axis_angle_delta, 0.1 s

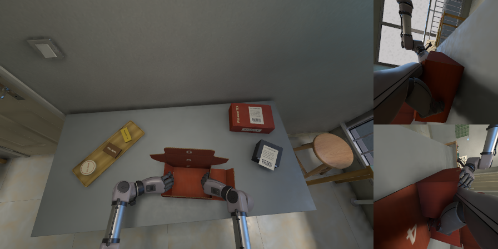R 354 -112 21, 68 7 -73, -12 99 -2, 0, tips 15 40 123, 21 53 126, 5 50 125, -11 48 120, -28 47 109. L 353 101 40, 58 -40 -70, 28 91 -29, 31, tips 15 -24 124, 23 -72 125, 5 -69 125, -13 -69 121, -33 -69 109. Base. Head 0 63. Camera 224 0 905, 45 0 -89, 0 -100 0

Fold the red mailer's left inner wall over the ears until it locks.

right position: -0.6 0.0 -1.0; rotation: 0.30 -0.66 0.69 1.6; thumb: 0.4 2.8 -1.4; index: -0.2 -2.0 -0.9; middle: 0.0 -0.7 -0.3; ring: 0.0 -0.1 -0.1; little: 0.0 0.0 0.0
left position: -0.4 0.0 -0.2; rotation: 0.25 0.95 -0.18 0.1; gripper: 2.8; thumb: 0.0 -0.4 0.0; index: 0.0 0.1 0.0; middle: 0.0 0.0 0.0; ring: 0.0 0.2 0.0; little: 0.0 0.2 0.0
base: 0.0 0.0 0.0
